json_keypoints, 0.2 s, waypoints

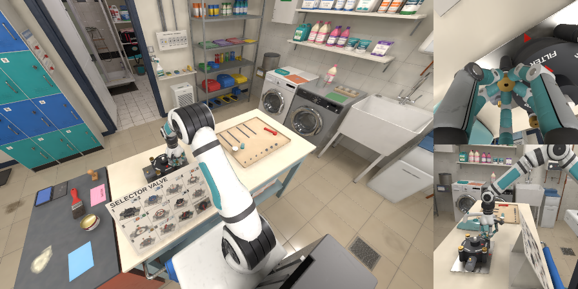R 653 16 103, 0 1 -100, 99 11 0, 21, tips 0 -19 145, 18 -6 145, 11 15 145, -10 15 145, -16 -5 146. Base. Head -33 44. Camera 11 142 856, 59 -39 -70, -55 -83 0
{"arm": {"points": [653.7, 14.7, 223.5, 632.9, 13.6, 103.5, 673.9, 18.1, 103.4], "thumb": [0.0, -18.7, 145.2], "index": [17.7, -6.0, 145.2], "middle": [11.3, 15.3, 144.9], "ring": [-10.1, 15.0, 145.4], "little": [-16.3, -5.0, 145.6]}, "base": [0.0, 0.0, 0.000], "head": [-0.584, 0.776]}

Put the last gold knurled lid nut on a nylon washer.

{"arm": {"points": [652.9, 15.3, 222.5, 640.9, 20.9, 102.5, 665.3, 11.9, 102.5], "thumb": [0.0, -2.5, 136.0], "index": [-4.3, 2.0, 130.2], "middle": [0.4, -2.7, 132.9], "ring": [0.0, -5.9, 131.4], "little": [5.6, 2.7, 131.5]}, "base": [-0.1, -0.1, 0.000]}
